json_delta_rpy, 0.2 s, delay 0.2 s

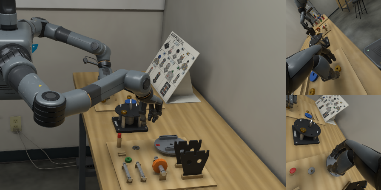R 565 -234 995, 0 0 -100, 75 66 0, 30, tips 17 24 124, 26 69 125, 6 70 125, -13 40 67. L 458 229 902, 0 -4 -100, -9 99 -4, 37, tips 17 -20 123, 26 -73 125, 6 -74 124, -13 -40 66. Base. Camera 171 -1664 1723, 23 89 -39, 97 -22 6

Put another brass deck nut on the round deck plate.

{"left": {"position": {"x": -0.7, "y": 0.9, "z": -5.8}, "grip": 0.24, "thumb": {"thumb_x": 0.1, "thumb_y": -3.5, "thumb_z": 0.0}, "index": {"index_x": 0.7, "index_y": 1.3, "index_z": -0.5}, "middle": {"middle_x": 0.0, "middle_y": 3.7, "middle_z": 0.0}}}
